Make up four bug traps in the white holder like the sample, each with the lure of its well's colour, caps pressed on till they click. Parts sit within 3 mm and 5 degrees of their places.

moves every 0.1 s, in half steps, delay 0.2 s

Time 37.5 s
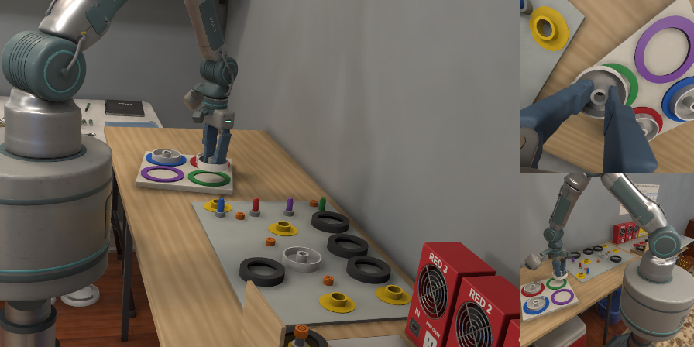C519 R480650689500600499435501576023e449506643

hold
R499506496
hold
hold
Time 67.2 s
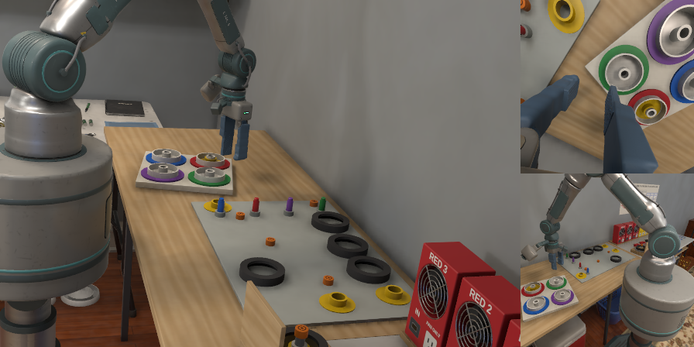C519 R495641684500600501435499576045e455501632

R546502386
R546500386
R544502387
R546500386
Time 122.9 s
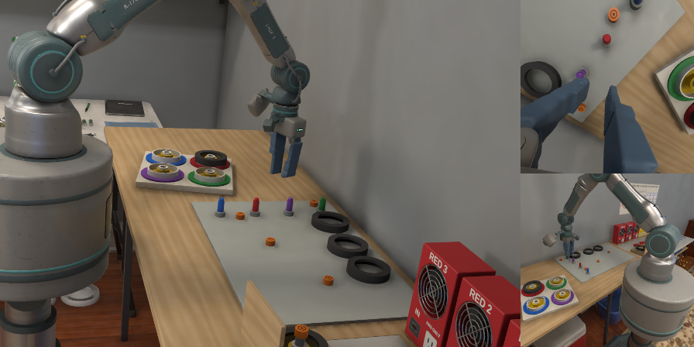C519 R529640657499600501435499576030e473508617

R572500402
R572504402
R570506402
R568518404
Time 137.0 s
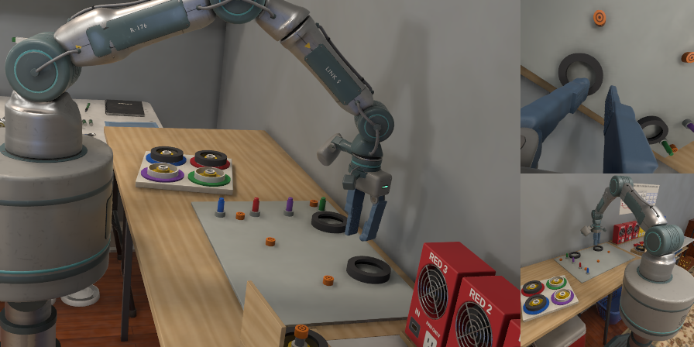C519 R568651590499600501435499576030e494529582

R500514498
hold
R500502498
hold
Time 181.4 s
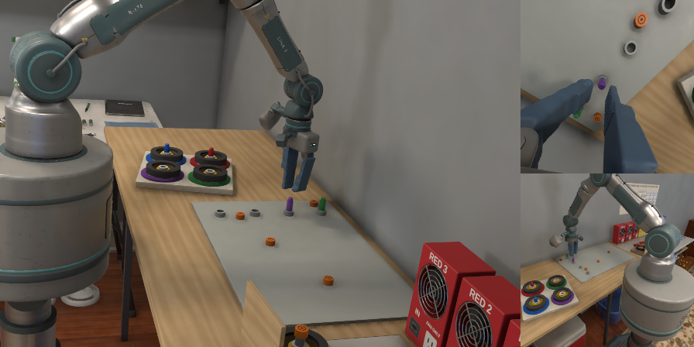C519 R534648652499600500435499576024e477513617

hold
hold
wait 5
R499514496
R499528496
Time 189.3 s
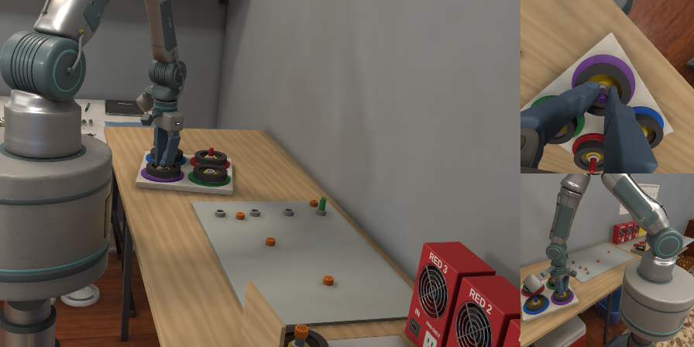C519 R448653690500600500435500576017e433501648

R498502498
hold
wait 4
R499478496
R499454496
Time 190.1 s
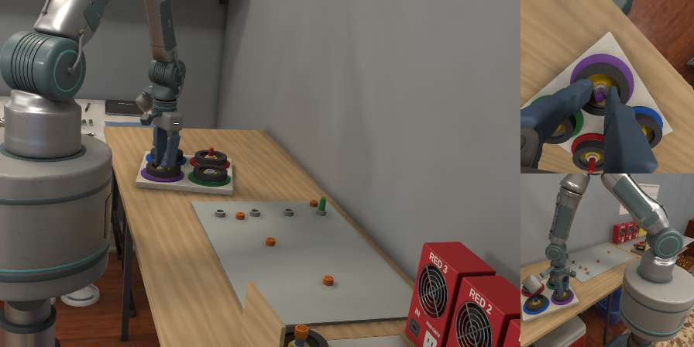C519 R448653690500600500435500576024e432501648

R501440496
R509444494
R540454486
R573464477
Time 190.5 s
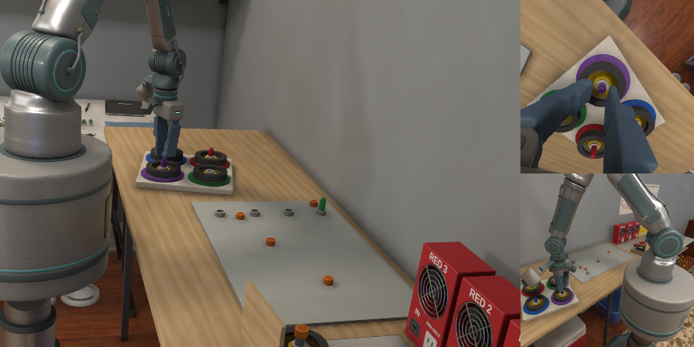C519 R448643690500600500435500576024e430495641

R599478467
R609490463
R613498463
R613500463
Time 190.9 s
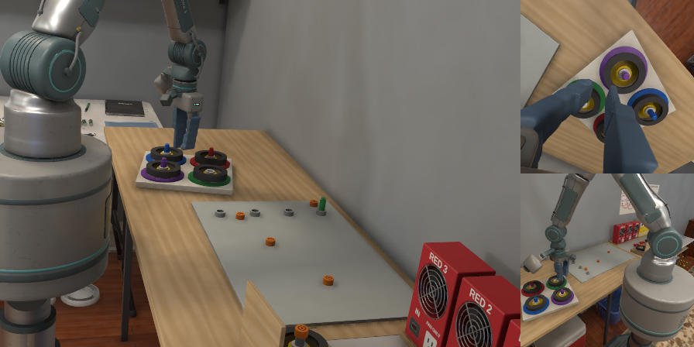C519 R466638685500600500435500576024e438493635

R615502462
R615502462
R615502462
R613500463
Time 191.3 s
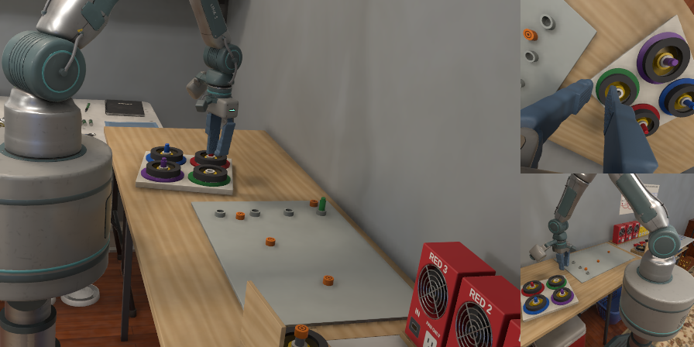C519 R489638678499600500435499576024e450497630

R612502461
R613502463
R613502463
R613500463
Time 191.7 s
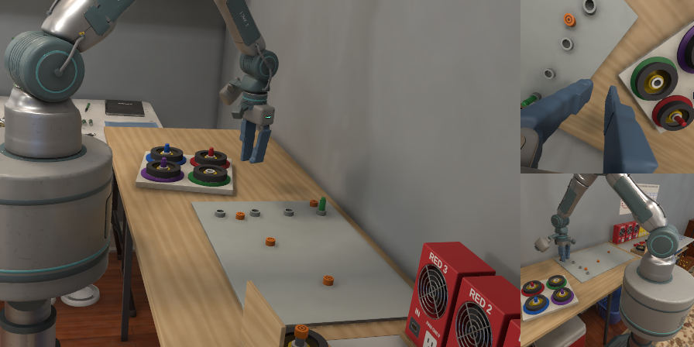C519 R512638671499600500435499576024e462503626

R611500463
R611502463
R611510463
R609518463
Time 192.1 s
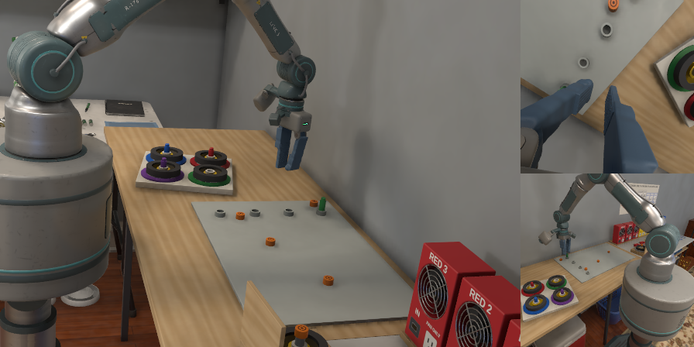C519 R534638665499600500435499576024e473512622

R592536469
R567550476
R534548487
R511532496
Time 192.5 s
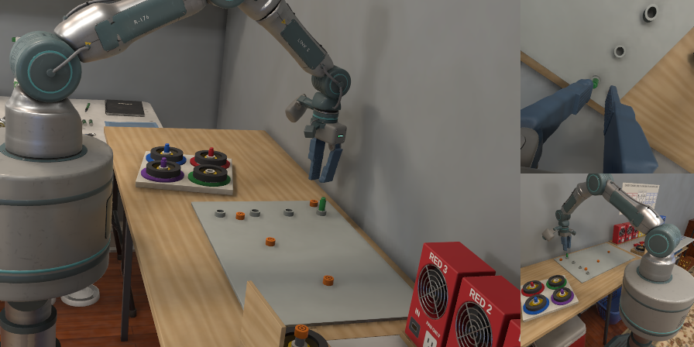C519 R554646659499600500435499576024e484526619

hold
hold
hold
R500502498
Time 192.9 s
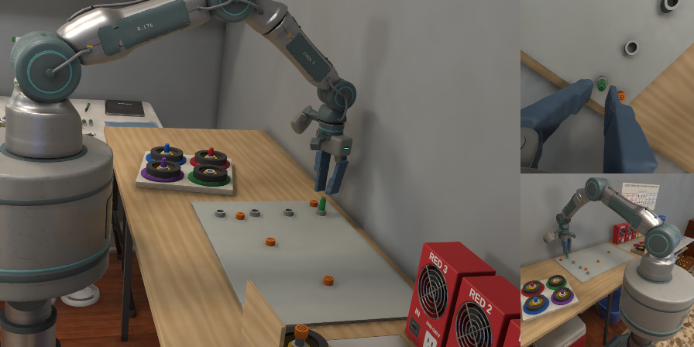C519 R555648659500600500435500576024e485529619

hold
hold
hold
hold
hold
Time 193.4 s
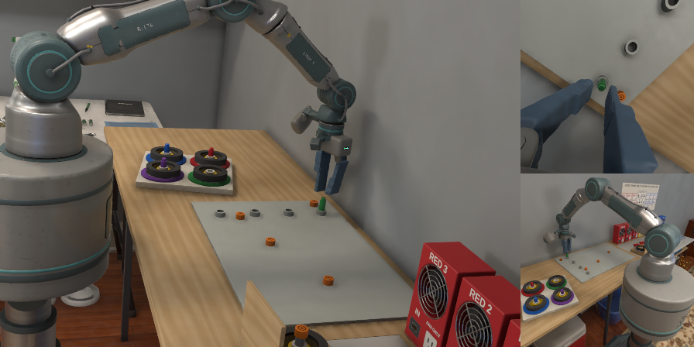C519 R555648659500600500435500576024e485529619

hold
R497514495
R497526495
R497538495
R501536496
R501534494
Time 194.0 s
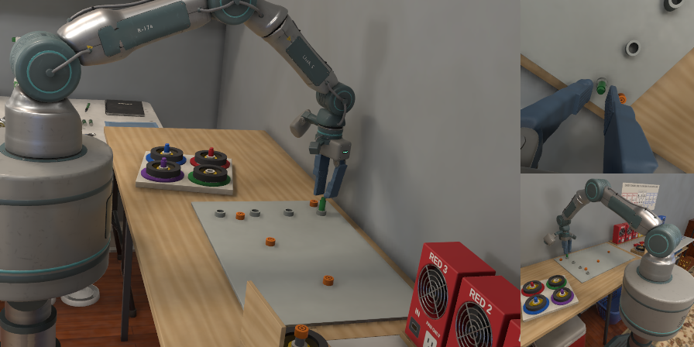C519 R555652659500600500435500576024e486532620

R501526494
R501516494
R499510496
hold
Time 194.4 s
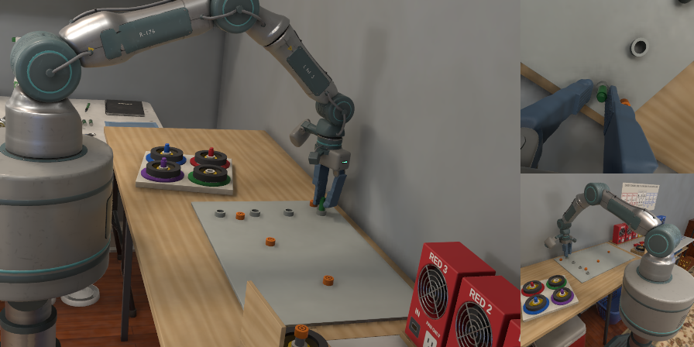C519 R555658658500600500435500576024e488536620

hold
R499500496500500500476
hold
hold
hold
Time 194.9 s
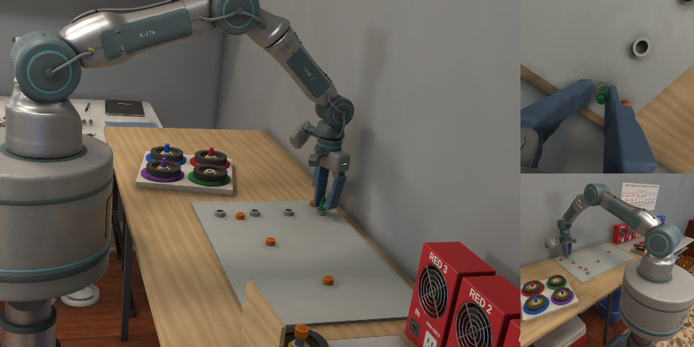C519 R556658658500600500435500576020e488536620

hold
hold
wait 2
R498482498
R498464498
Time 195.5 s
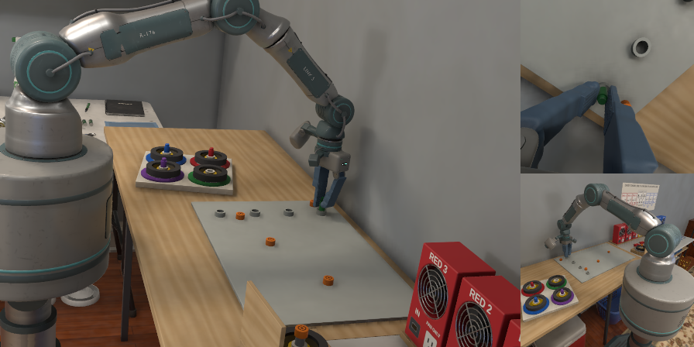C519 R555658658500600500435500576014e488536620

R496448499
R486448501
R456450515
R425458532
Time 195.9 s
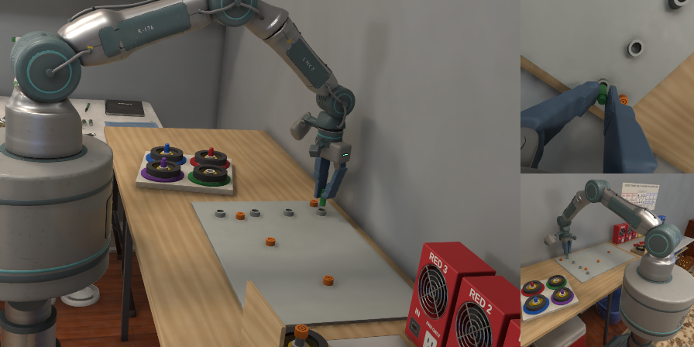C519 R555650658500600500435500576014e486530619

R399472543
R391486547
R389496547
R391500547
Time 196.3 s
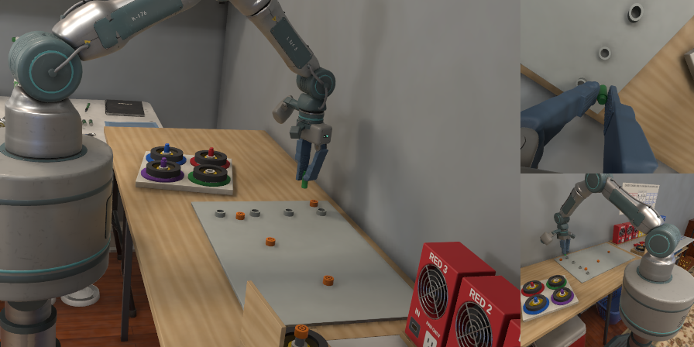C519 R537643666501600500435501576014e475516624

R391500545
R389500545
R389500547
R389502547
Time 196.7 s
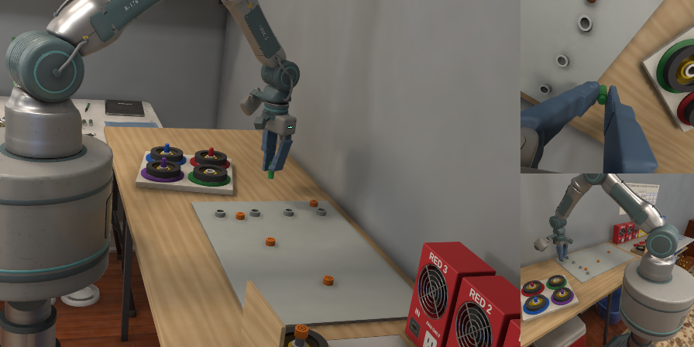C519 R515643676501600499435501576014e465508630

R389502547
R391502547
R399504543
R412508536
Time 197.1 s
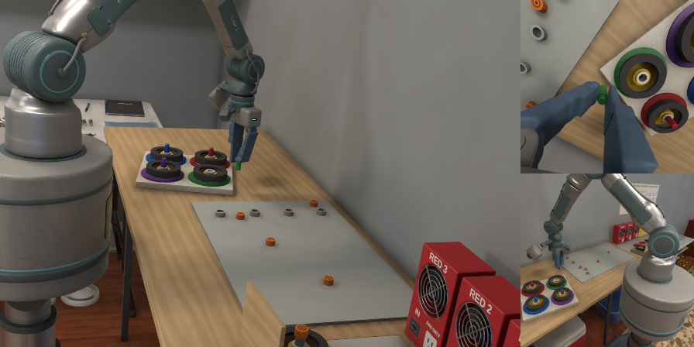C519 R491643687501600499435501576014e453504636

R442510524
R471512510502500502500
R492510500
hold
